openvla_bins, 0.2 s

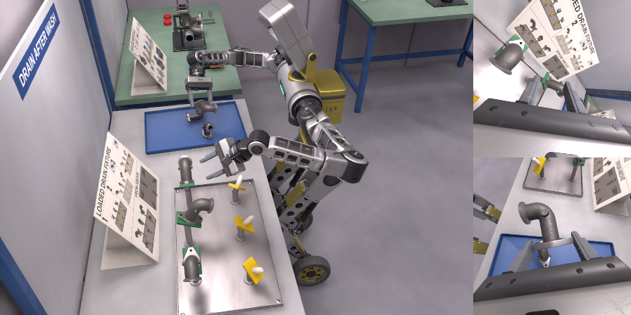R -153 -229 1818, 13 99 -11, -90 7 -43, 74. L -94 35 1343, -76 38 53, -37 -92 12, 46. Base. Camera 1176, -3 -76 -64

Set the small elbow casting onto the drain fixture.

117 140 94 116 119 127 147 126 97 153 138 147 144 108 128 128 128
